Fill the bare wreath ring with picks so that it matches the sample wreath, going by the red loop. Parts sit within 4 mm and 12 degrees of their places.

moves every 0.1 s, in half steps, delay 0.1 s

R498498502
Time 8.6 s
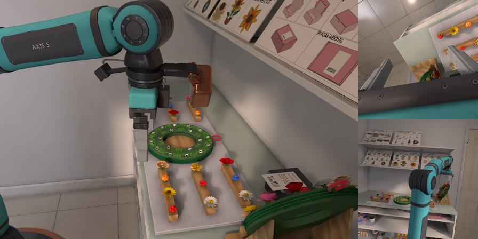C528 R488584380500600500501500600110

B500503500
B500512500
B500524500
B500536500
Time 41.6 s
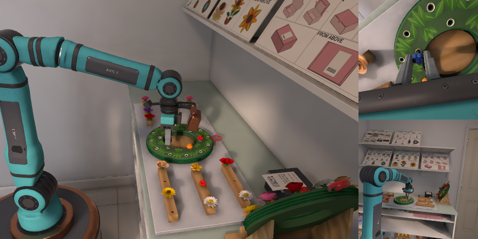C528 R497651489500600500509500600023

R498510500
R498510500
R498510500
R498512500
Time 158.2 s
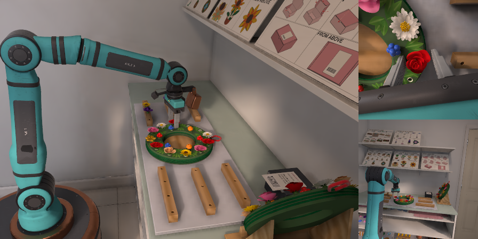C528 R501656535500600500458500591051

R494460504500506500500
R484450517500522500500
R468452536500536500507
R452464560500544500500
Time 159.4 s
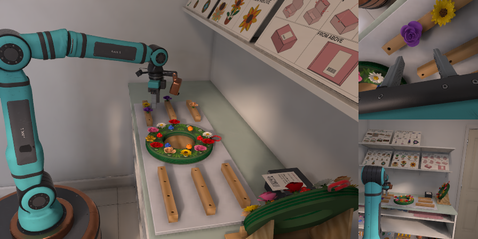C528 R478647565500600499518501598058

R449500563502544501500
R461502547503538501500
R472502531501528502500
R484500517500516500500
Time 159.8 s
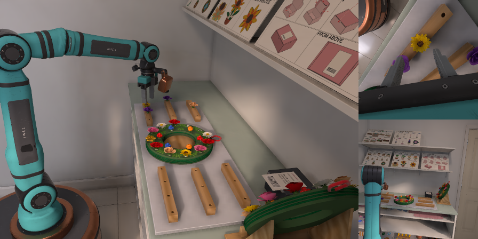C528 R469647577500600500545500589058

hold
hold
hold
R497514499
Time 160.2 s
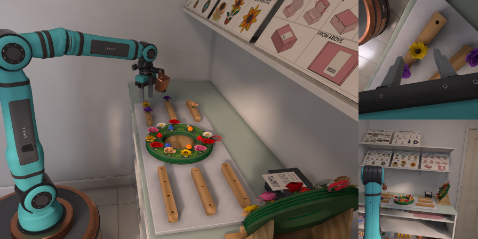C528 R467647580500600499551500586058

R496528500
R496538500
R497536499
R499526498
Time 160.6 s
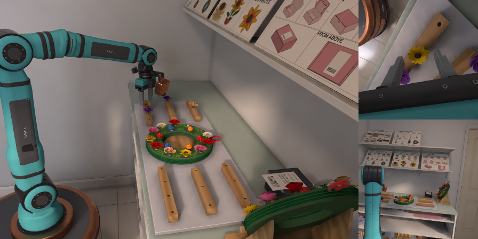C528 R467652580500600499551500586058

R499518498
hold
R498502497500500500479
hold
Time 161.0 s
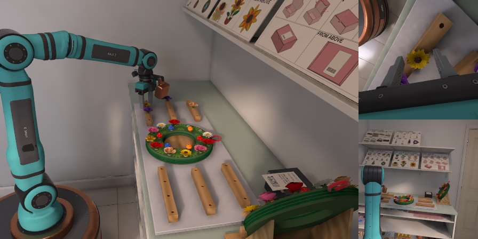C528 R467656580500600499551500586055

R499500498
hold
R497500499500500500492
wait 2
R498480497
R500458496
R506434490
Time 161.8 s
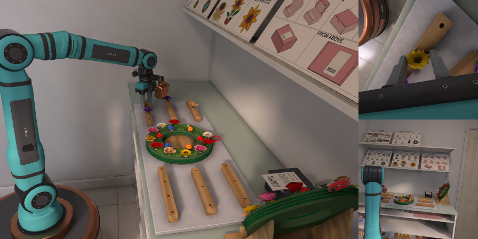C528 R467656580500600499551501586044

R518424480
R545434457
R568454434
R587476419
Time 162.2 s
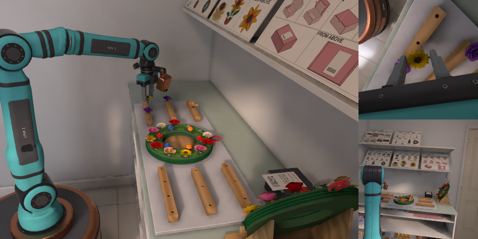C528 R470644577500600500551500586044

R594488412
R596496411
R595498409
R595498409
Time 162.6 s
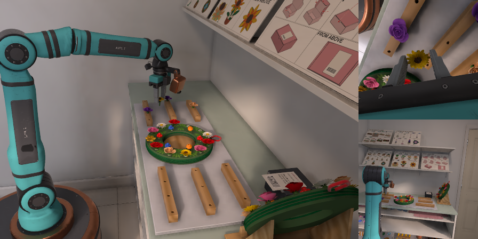C528 R486641562499600500551500586044

R595498409
R595500409
R594506412
R583516423
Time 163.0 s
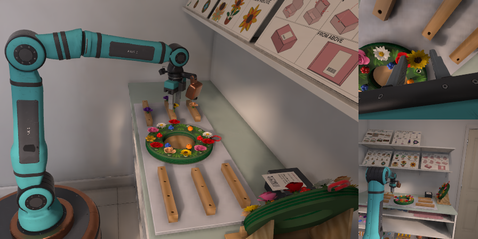C528 R504641547499600500551500586044

R566530438
R541538459
R522538478
R507524491
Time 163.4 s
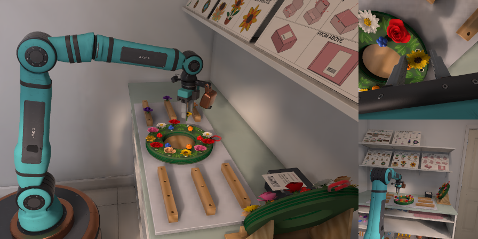C528 R516646535500600500551500586044

R501512497
hold
hold
hold
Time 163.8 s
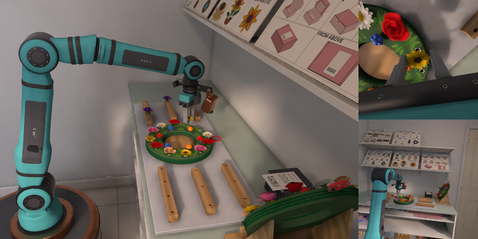C528 R518649534500600499551500586044

hold
R497502499
R497506499
R497510499
R499510498
R499512498
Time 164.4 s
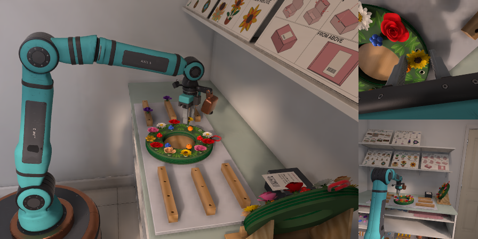C528 R517651534500600499551500586044

R499512498
R497512499
R497510499
R497510499
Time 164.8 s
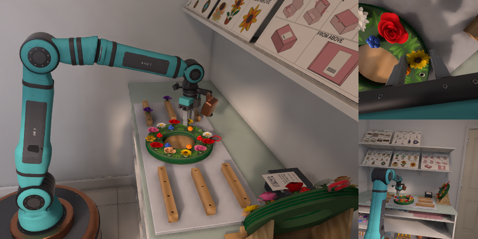C528 R518653534500600499551500586044

R499512498
R499512498
hold
R497502499
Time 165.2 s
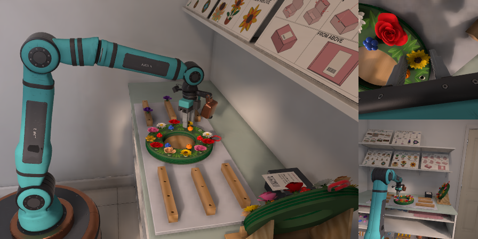C528 R518656534500600499551501586044

hold
hold
R499498498
hold
hold
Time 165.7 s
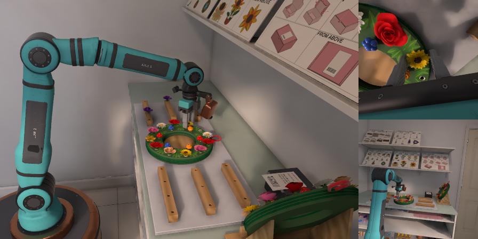C528 R518656534500600499551500586044

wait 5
R497498499500500500510
R497498499500500500508
hold
R499496498
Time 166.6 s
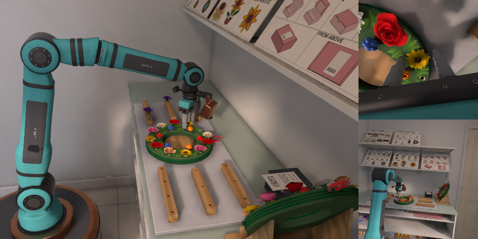C528 R518656534500600499551501586052

R499494498
R499482498
R498466501
R500452519
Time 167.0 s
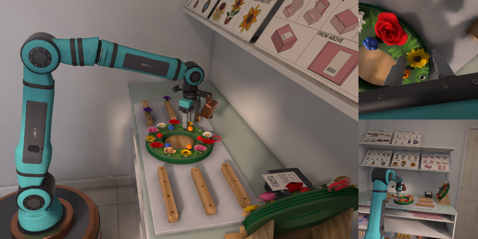C528 R518655534500600499551501586052

R504450542500500500514
R510462576
R513478601
R515490616
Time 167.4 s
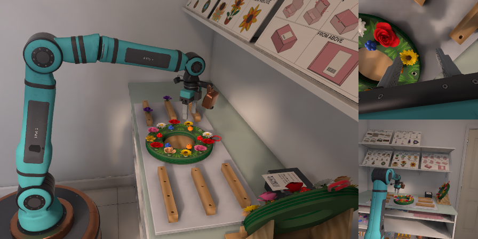C528 R519647543500600499551501586066

R516496621
R515498621
R516498621
R514498610
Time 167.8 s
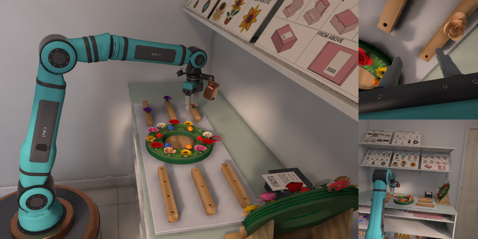C528 R522647565500600499551501586066

R512498595
R509500571
R507502552
R504502530
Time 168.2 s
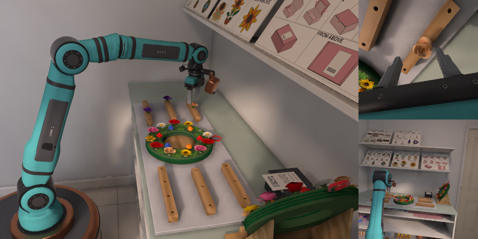C528 R524647581500600499551501586066

hold
R498496501502500499500
hold
hold
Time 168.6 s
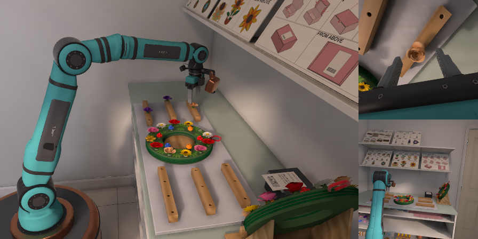C528 R525647584500600499551501586066

R492512495500500500488
R490528492
R490538492
R494536494
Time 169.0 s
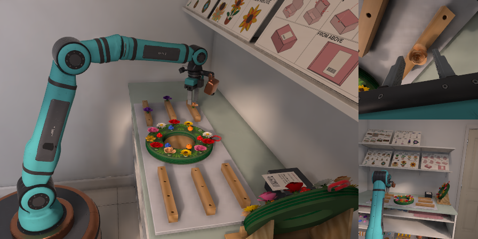C528 R524651583500600499551501586054

R496526498
R497516499
R499506498
R499502498502500499480
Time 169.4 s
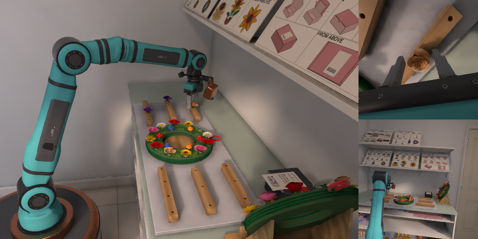C528 R524656583500600499551501586054

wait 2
R497498499
hold
R497498499500500500493
hold
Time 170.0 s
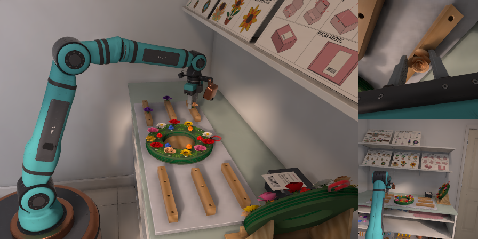C528 R524656583500600500551500586041

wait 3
R499478498
R498456497
R499432487
R501422469
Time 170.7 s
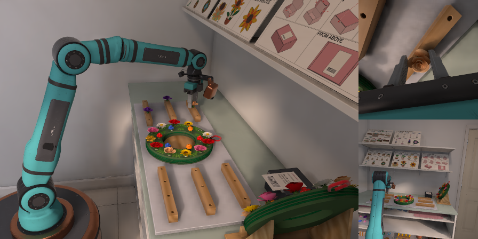C528 R524654583500600500551500586041

R504436432
R508454400
R509476377
R511488368
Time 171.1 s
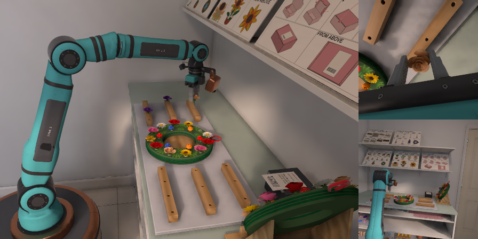C528 R525643573500600500551500586041

R510496367
R510498367
R510498367
R512504370
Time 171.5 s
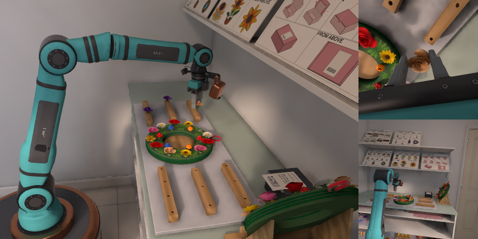C528 R527641550500600501551500586041

R509514386
R506530408
R504538440
R501538467
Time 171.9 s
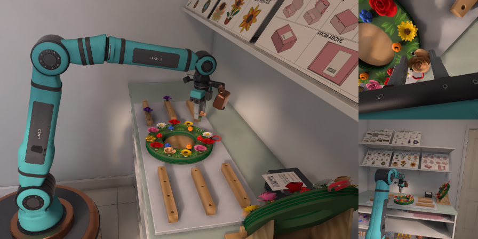C528 R529644530500600501551500586041

R499526487
hold
hold
hold
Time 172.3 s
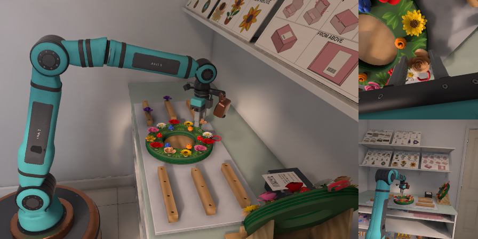C528 R529650525500600500551500586041

hold
R497500499
R496504500
R496508500
R497510499
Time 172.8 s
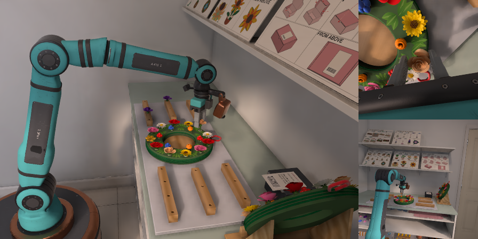C528 R529650525500600500551500586041

R497510499
R499510498
R497512499
R499512498
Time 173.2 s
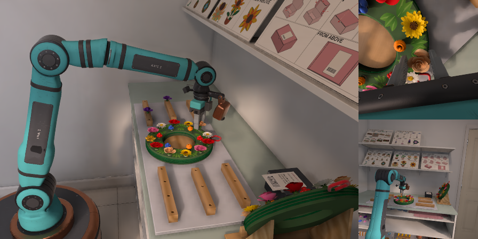C528 R529652526500600500551500586041

R497512499
R497512499
R497512499
R499510498
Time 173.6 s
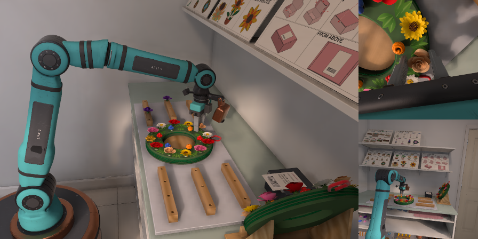C528 R529655526500600500551500586041

hold
hold
R497500499500500500510
R497500499500500500508
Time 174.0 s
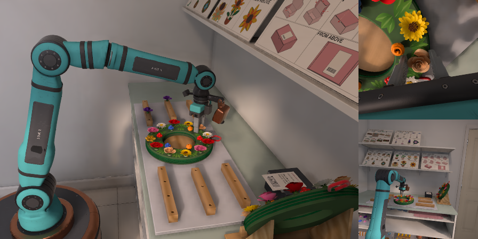C528 R529656526500600500551500586043

hold
R500484500
R500464500500500500521
R499438498
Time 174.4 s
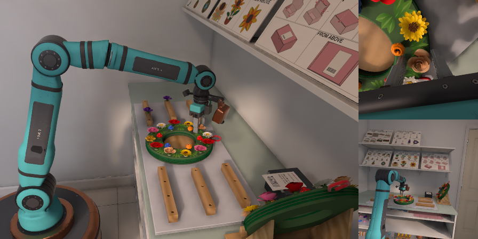C528 R529655526500600500551500586049

R496418498
R494398497
R491380493
R483370487
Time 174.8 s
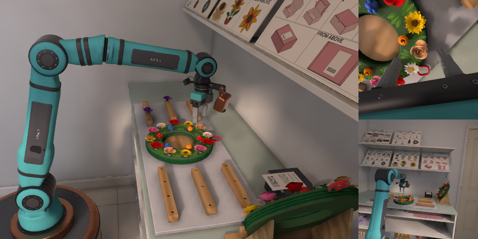C528 R528641525500600500551500586070

R473368479
R453386463
R434414446
R419448434
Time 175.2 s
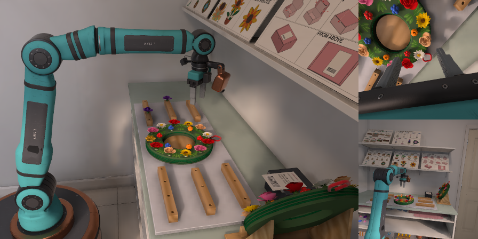C528 R523619521500600500551500586070

R416474433
R428490440
R439498452
R460498468
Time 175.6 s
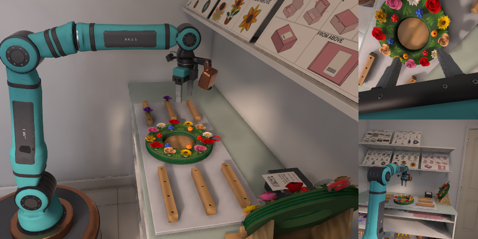C528 R509615510500600500551500586070

R478498483
hold
hold
R498498501
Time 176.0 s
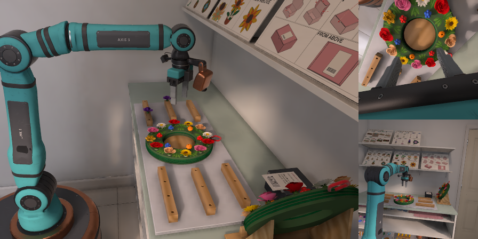C528 R506615507500600500551500586070

hold
hold
hold
R497498499
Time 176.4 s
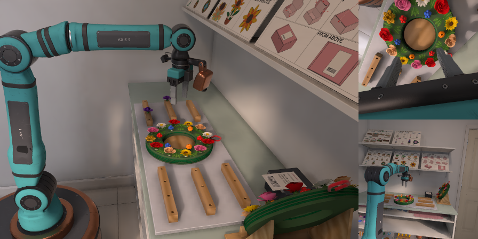C528 R506615507500600500551500586070

hold
hold
hold
hold
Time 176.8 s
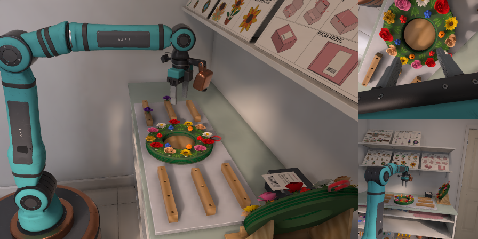C528 R506615507500600500551500586070

done
